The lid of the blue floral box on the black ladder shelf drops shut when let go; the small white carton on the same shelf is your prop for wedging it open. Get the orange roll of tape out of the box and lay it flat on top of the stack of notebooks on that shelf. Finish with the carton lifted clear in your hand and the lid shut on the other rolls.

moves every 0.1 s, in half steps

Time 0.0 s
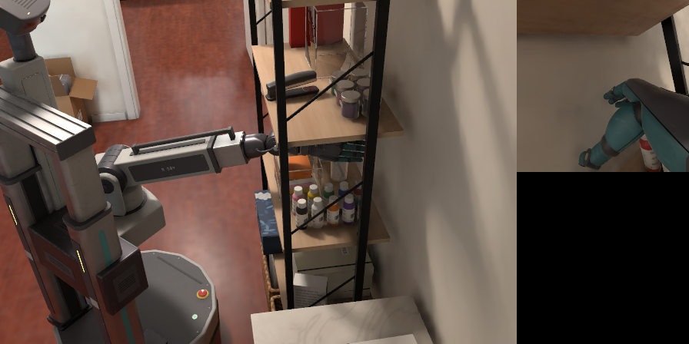C535 R558723594586538534549458424093t515490622i521603619m504605623r487605619l472601598e477725600

R501500503
R500492500t500504500i500497501m500496500r500496500l500498501
R499480494t500505500i500496501m500495500r500495500l500497502
R497464486498500499500i500496501m500495500
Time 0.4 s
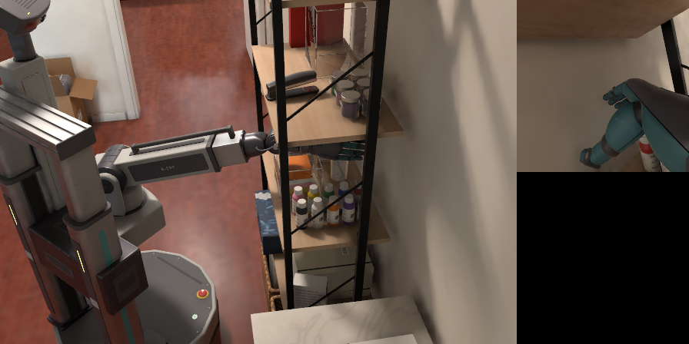C535 R558720593586538534549457424091t515494622i521600620m504601623r488601620l472599600e477724599

R495448482497502498500t500504500m500496500r500496500
R481448474485508493500l500498501
R462458464469518485500
R450472466457518478500i500499501
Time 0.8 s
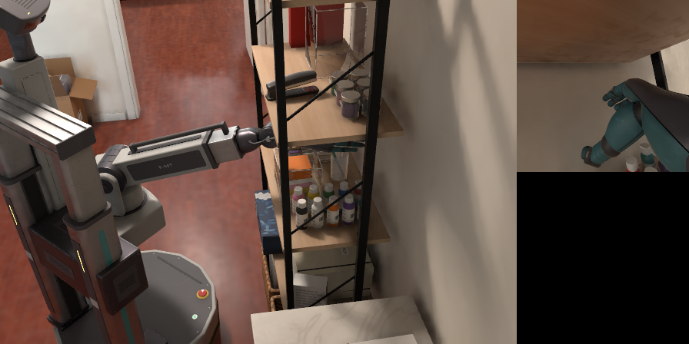C535 R552710585591536521539443428086t515497622i521599620m504598623r488598620l472597601e474719597

R452486479455510478500t500501500i500497501m500499500r500499500l500499501
R455496485452502482500i500498501r500500499
R454496483453496484500
R453492473451490483500r500501500
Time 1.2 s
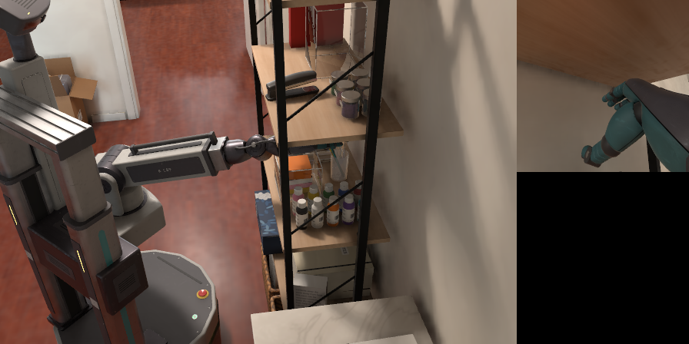C535 R542708581596528509529417453084t515498622i521597621m504597623r488598619l472596601e464726593

R452488467451484483500
R449492465449478491500l500501500
R444502469449470506500t500499500
R437510472447468516500
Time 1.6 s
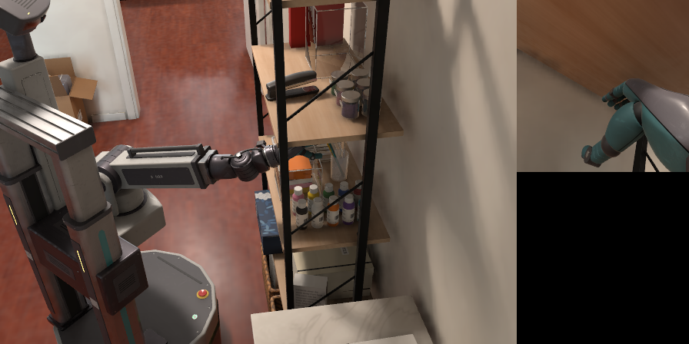C535 R530708574594531515532405493084t515498622i521597621m504597623r488598619l472597601e455727577

R427508470446470518500
R417504471446470518500
R410510471446470518500
R408522470446472518500
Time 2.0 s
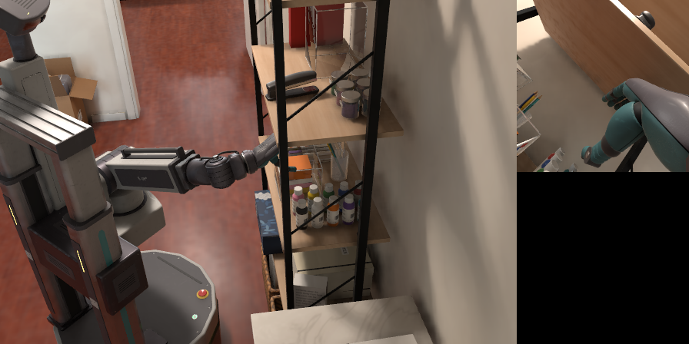C535 R512711567585549517540416537085t515497622i521597621m504597623r488598619l472597601e443719561

R408538470447470516500
R415556470449470513500
R419574470451468509500
R428588471455470507500
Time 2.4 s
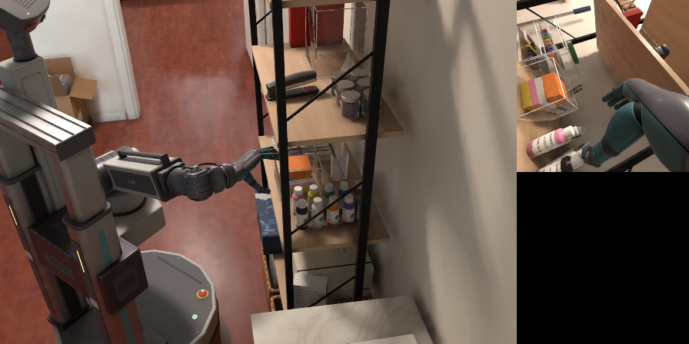C535 R494725561578561514534440572085t515497622i521597621m504597623r488598619l472597601e433718550

R437594472461472506500
R448600474465472504500
R458606476466474502500
R469612478466474502500
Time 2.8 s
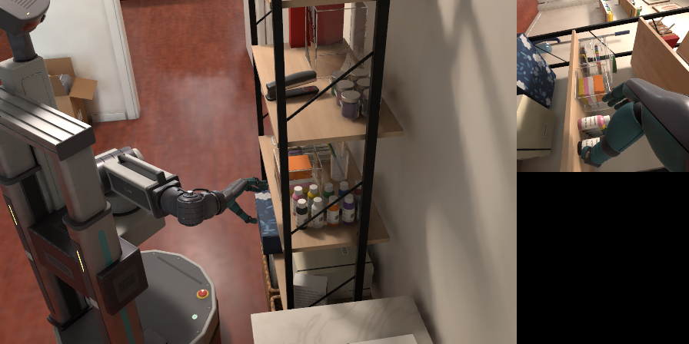C535 R483748555575565511519462591085t515497622i521597621m504597623r488598619l472597601e428728542

R477614481466476502500
R486614481468480501500
R494618484468484501500
R505616489468488501500
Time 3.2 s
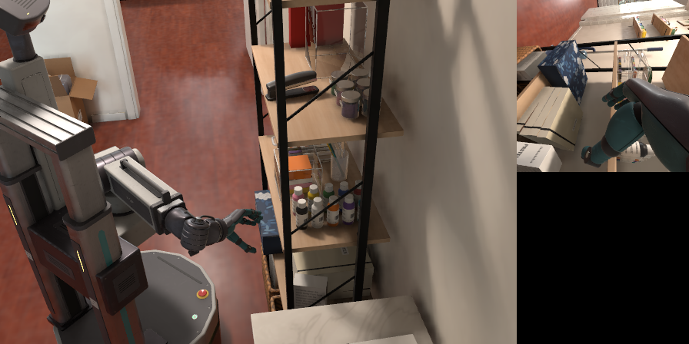C535 R480773550574567506506484599085t515497622i521597621m504597623r488598619l472597601e429742539

R520614494467490500500
R538606500468496498500
R554594504469504500500
R557572508474506500500
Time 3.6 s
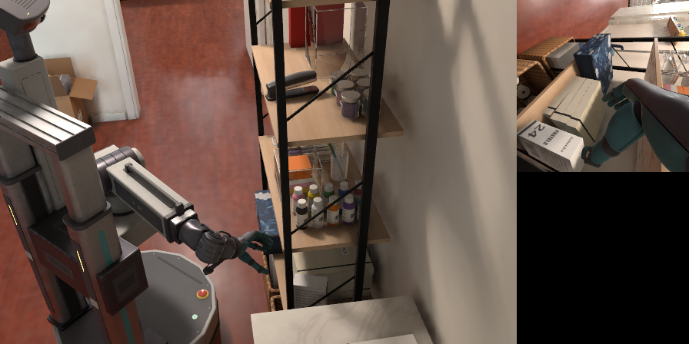C535 R489796550575566492504507600085t515497622i521597621m504597623r488598619l472597601e435756543

R550550511479506499500
R533528507487506499500
R516510505
hold
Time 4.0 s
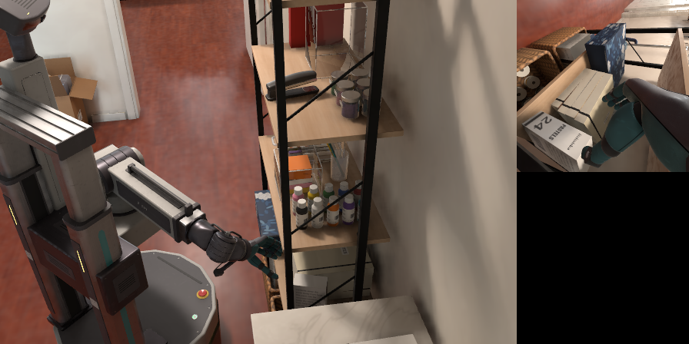C535 R495801550575565485507514599085t515497622i521597621m504597623r488598619l472597601e441760548

hold
hold
hold
hold
R502498501
hold
R501498503
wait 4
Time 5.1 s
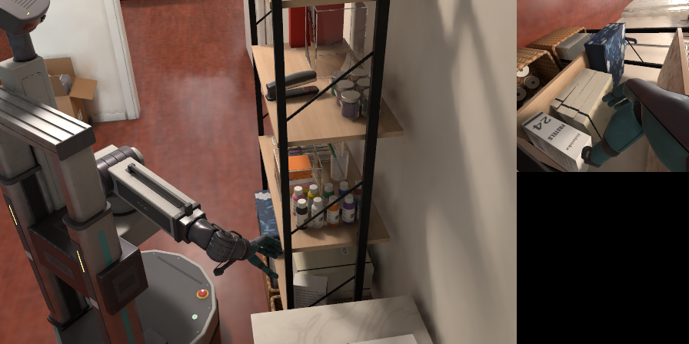C535 R495801551575565485507514599085t515497622i521597621m504597623r488598619l472597601e441760548

Re500498500
Re500496500
R500502500e499498497
Re499498497
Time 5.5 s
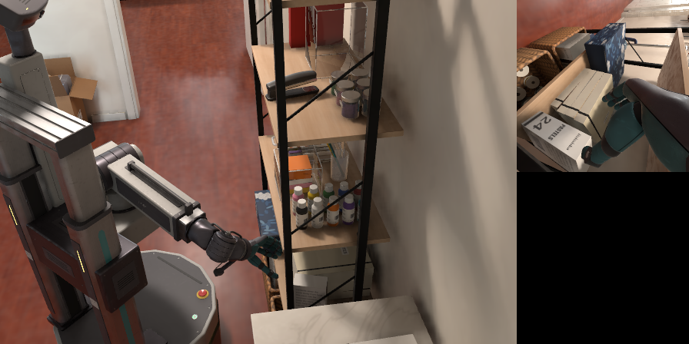C535 R495801550575565485507514599085t515497622i521597621m504597623r488598619l472597601e441760548

Re498494499
R501500503e500492500
Re500492500
Re500492500
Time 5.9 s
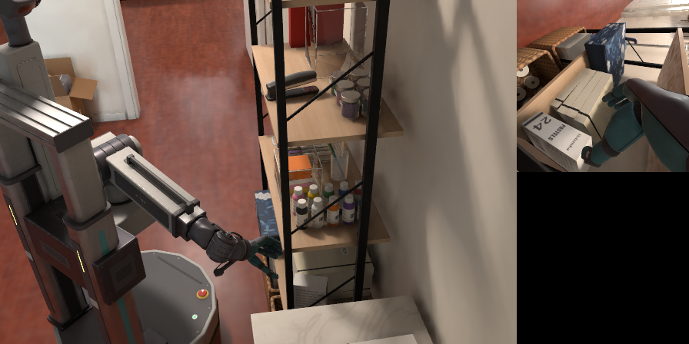C535 R495801550575564485507514599085t515497622i521597621m504597623r488598619l472597601e441758548

Re499492497
R499498502e500492500
Re501490498
Re499492497
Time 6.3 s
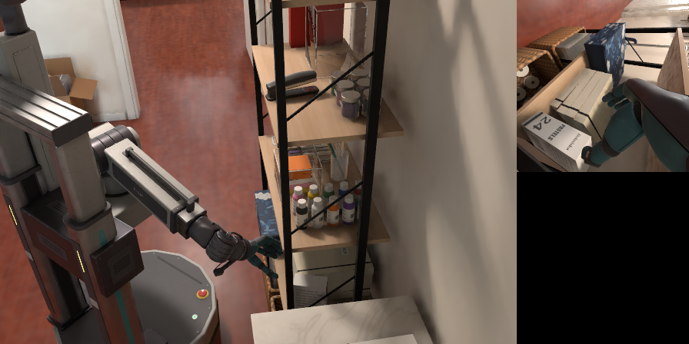C535 R495801550575564485507514599085t515497622i521597621m504597623r488598619l472597601e441756548

Re501494498
Re500496500
hold
hold
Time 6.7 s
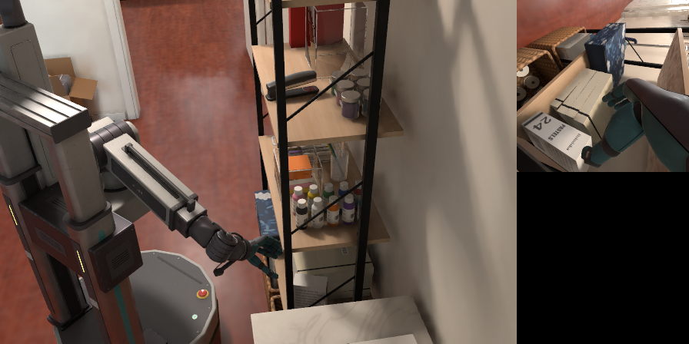C535 R495801550575564485507514599085t515497622i521597621m504597623r488598619l472597601e441755548

hold
hold
hold
R523500493494504498500t500502500i500498501m500498500r500498500l500498501
R547502485488510497500t500505500i500495501m500495500r500495500l500496502
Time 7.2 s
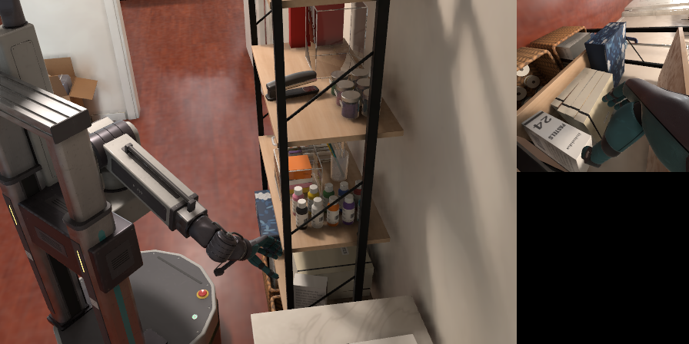C535 R497801550575564483509516598084t515497622i521596621m504597623r488598619l472596601e442755548

R560506481486512496500m500495500
R560508481484514495500t500504500i500496501m500495500r500495500l501496502
R561510482484516492500t500504500i500497501m500496500r500495500l501497501
R558512483483518489500
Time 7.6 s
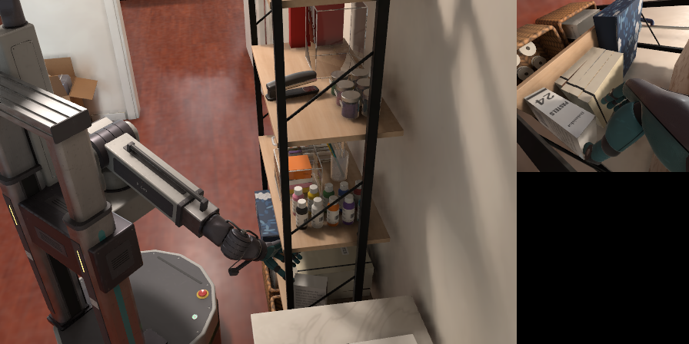C535 R510803545575559469519525595073t515503622i521591622m504591623r488591619l472591603e451757550

R556512479487520487500t500499500i500497500m500499500
R552514474489522488500t500504500i500496501m500499500
R542518475499518494500t500499500i499500500l500502499
R531522477508514503500t500501500i500501500l500499500
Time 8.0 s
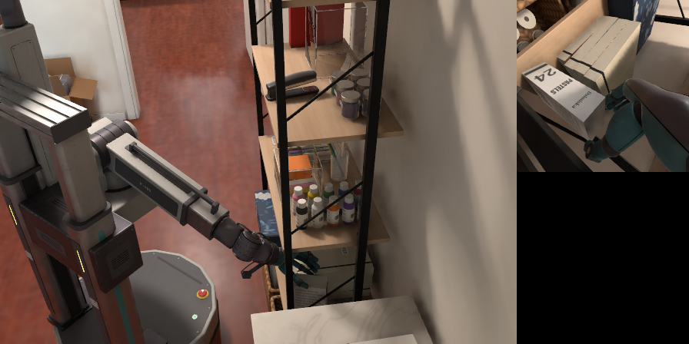C535 R521806539573552455534529589068t515505622i521587623m504589623r488589619l473591603e458762551

R513524487512506510500t500501500
R499522497512498515500l500499501
R493516500513494517500
R492510502512494515500
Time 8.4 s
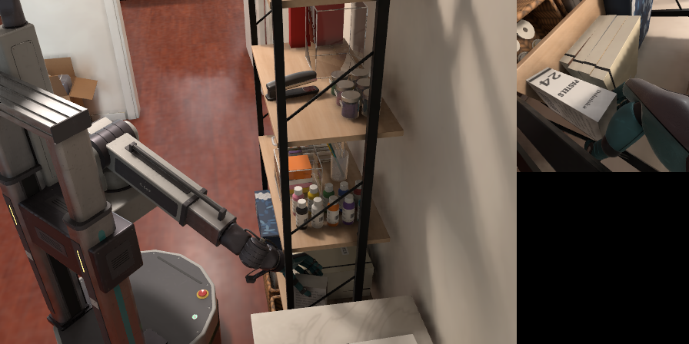C535 R521811537567562460532524592068t515506622i521589623m504589623r488589619l472590604e462763546

R493504503508496510500
hold
hold
hold
Rt500503500i500497500m500497500r500497500l500497501
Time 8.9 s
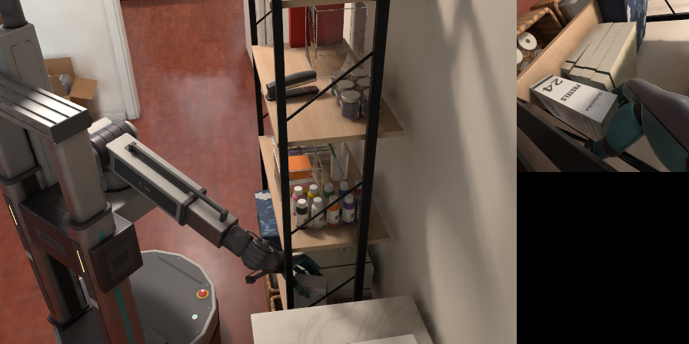C535 R521812538565567464529522593067t515506622i521588623m504589623r488589619l472590604e463763545

Rt500505500i500495500m500495500r500495500l500496501
Rm500495500r500495500l500496501
Rt500503500i500495500m500495500r500495500
Rt500502500i500494500m500495500r500495500l500501500
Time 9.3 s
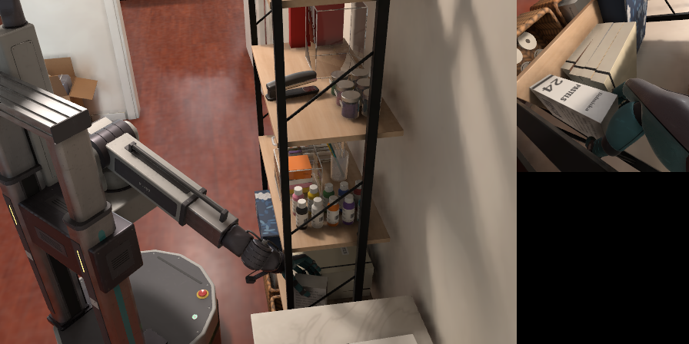C535 R521812538565567464529522593057t515511622i521583623m504583623r488583619l472586605e463763545

Rt500502500i500499500m500495500r500495500
Rt500503500m500495500r500495500l500500501
Rt500503500m500495500r500495500l500497501
Rt500503500m500499500r500495500l500496501
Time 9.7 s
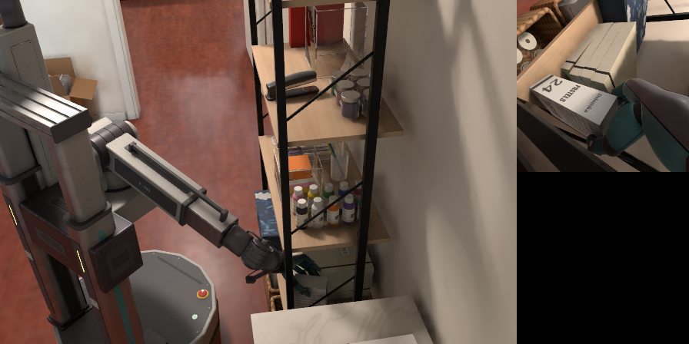C535 R521812538565567464529522593051t515514622i521582623m504579623r488577620l472585606e464763545

Rt500503500r500495500l500495501
Rt500504500r500498500
Rt500504499i500496500m500497499l500495501
R500500500t500512498i500492500m500494499r500498499l500495501
Rt501519495i500488499m500492498r500496499
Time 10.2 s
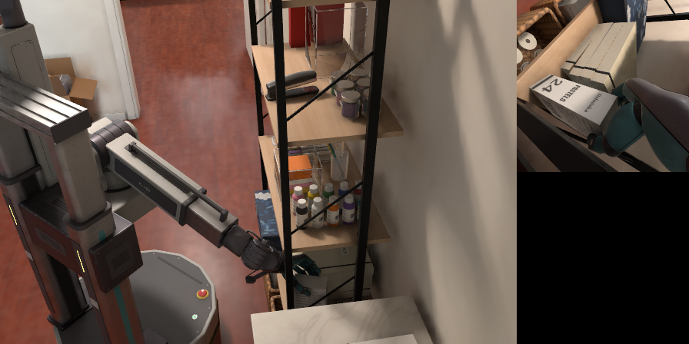C535 R521812538565567464529522593048t515516622i521580623m504579623r488576620l472578607e463763545

R494496506t501520495
R483490513t501520495i500488499m500491498l500498500
R468488517l500498500
R457490515
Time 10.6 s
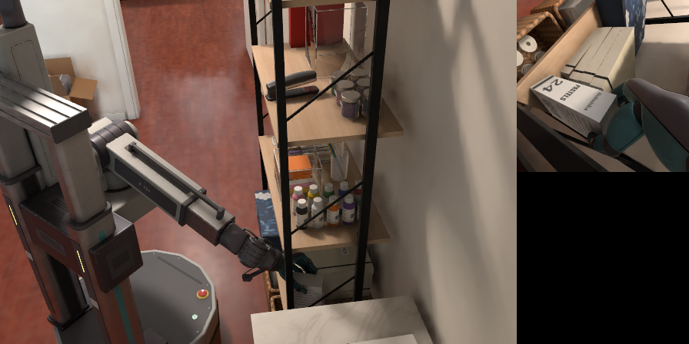C535 R517811539565567464529522593046t516518622i521580623m504578623r488575619l472575607e460762547

R452494512
R454498509
R465502511
R481506519
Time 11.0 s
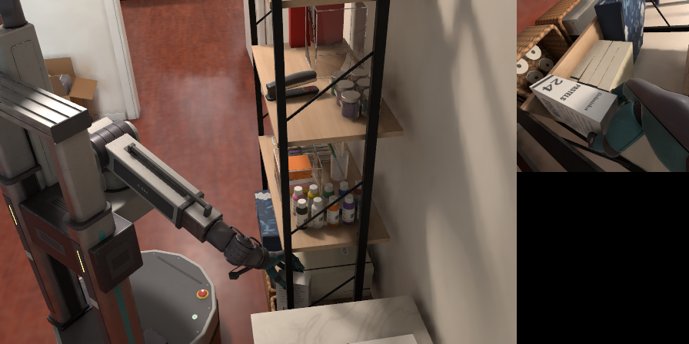C535 R508811541565566464529522593046t516518622i521580623m504578623r487575619l472574607e451761549

R494508520
hold
hold
hold
Rt499510498i500494500m500496499r500498500
